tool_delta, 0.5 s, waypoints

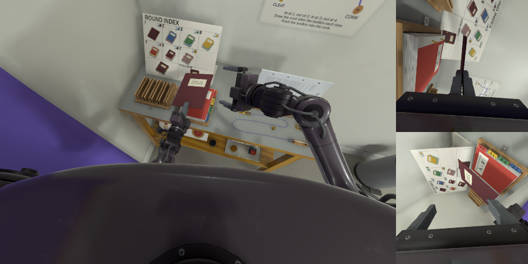R 98 426 382, -50 50 71, -5 80 -60, 110. L -54 585 408, 28 0 96, -19 -98 5, 2. Base. Camera 707, 0 91 42, 100 0 0

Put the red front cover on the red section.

R500500500 L493436500501500522498 B500500500
